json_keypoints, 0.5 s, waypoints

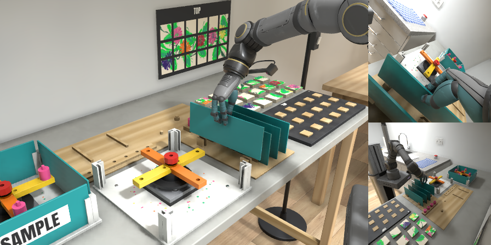R 490 -115 103, 0 0 -100, 35 94 0, 0, tips 13 30 104, 21 41 105, 5 43 105. Base. Camera 236 645 478, 39 -81 -43, -90 -43 0
{"arm": {"points": [490.4, -114.7, 222.7, 487.0, -124.6, 102.8, 493.9, -105.8, 102.7], "thumb": [12.6, 30.4, 104.1], "index": [20.7, 41.5, 105.4], "middle": [4.8, 42.8, 104.7]}, "base": [0.0, 0.0, 0.000]}

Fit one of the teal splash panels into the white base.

{"arm": {"points": [524.0, -10.2, 296.9, 521.4, -18.2, 176.8, 528.4, 0.8, 177.1], "thumb": [13.9, 44.0, 99.2], "index": [18.0, 33.9, 102.7], "middle": [4.5, 38.2, 102.0]}, "base": [0.1, -0.1, 0.000]}
